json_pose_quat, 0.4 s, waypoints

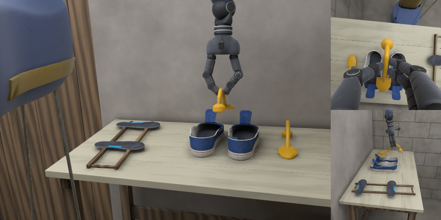R 795 -320 237, -20 0 -98, -4 100 1, 7, tips 0 -16 176, 15 14 177, -15 13 178. Base. Camera -357 -519 517, 90 32 -28, 31 -95 -6
{"arm": {"position": [0.795, -0.320, 0.237], "rotation": [0.102, 0.020, -0.995, -0.002], "gripper": 0.007, "thumb": [0.000, -0.016, 0.176], "index": [0.015, 0.014, 0.177], "middle": [-0.015, 0.013, 0.178]}, "base": [0.000, 0.000, 0.000]}

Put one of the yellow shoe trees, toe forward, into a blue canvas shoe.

{"arm": {"position": [0.778, -0.381, 0.210], "rotation": [0.140, 0.021, -0.990, 0.001], "gripper": 0.000, "thumb": [0.000, 0.003, 0.168], "index": [0.015, 0.000, 0.172], "middle": [-0.015, -0.002, 0.172]}}
